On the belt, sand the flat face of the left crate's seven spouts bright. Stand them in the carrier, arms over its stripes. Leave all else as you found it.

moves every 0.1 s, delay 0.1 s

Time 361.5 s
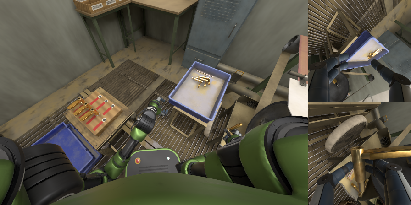C559 R642692297551565557562427529021t500479646i512517645m488517646e545660241 L520654333553569550486450585051t500535645i512466646m488467647e441660231 E496558

R495475519492478487500i500487495 L489503503509496510500
R493474521493478487500 L489503504509495511500
R491474522494478487500 L490503504509495511500
R490473525495477487500 L490503505509495511500
R488473527495477488500 L490503506509496511500
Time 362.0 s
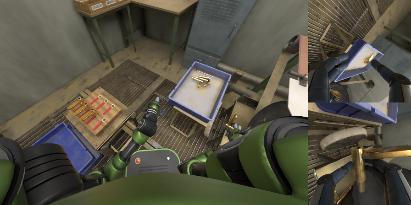C559 R640682305544563564536422551021t500479646i512517645m488517646e548660241 L515655335540569560489438578051t500535645i512466646m488467647e439660230 E496558

R486473529496476488500 L490502507509496510500
R484474531496476489500 L489502508509496510500
R482474533497475489500 L489502508509495510500
R480474534498475490500 L490502508509495511500
R478474536499475491500 L491501509509495511500
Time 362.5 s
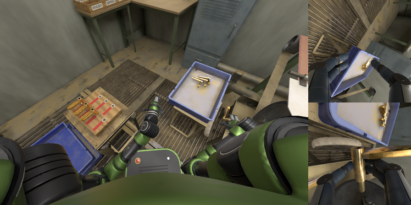C559 R634673317531561573506422563021t500479646i512517645m488517646e553661242 L511657338527566570494428570051t500535645i512466646m488467647e439660230 E496558

R476475537500475491500 L491501510509496511500
R473475539500475492500 L491500510509496510500
R471476539500474492500 L490500511509495510500
R469478540501474493500i500488496m500490497 L491500511509495510500
R468479541501474493500 L491500512509495511500
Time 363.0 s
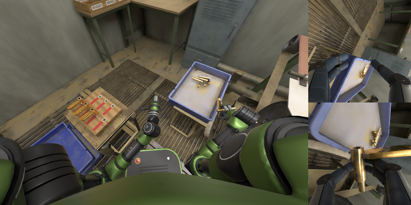C559 R624664332512560579476424561021t500479646i512517645m488518646e559661247 L508657342513560579501420560051t500535645i512466646m488467647e439660230 E496558

R466481541501474494500 L491499513509495511500
R464481542501474495500 L491499513509495511500
R461482543501474495500 L492498514509495510500
R460484543501473496500 L492498514509495510500
R458485544501473496500 L492497515509495510500
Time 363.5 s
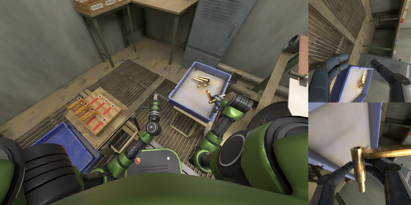C559 R610658349489559580451427548021t500479646i512518645m488518646e564660254 L504657348500551586509415551051t500535645i512466646m488467647e441660232 E496558

R456486544500473496500t500517493 L492497515508495511500
R453488545500474496500 L492497516508495511500
R451489546499474497500 L492496516508495511500
R449490546499474497500 L492496517509495511500
R447491546498474498500 L493495517509495511500
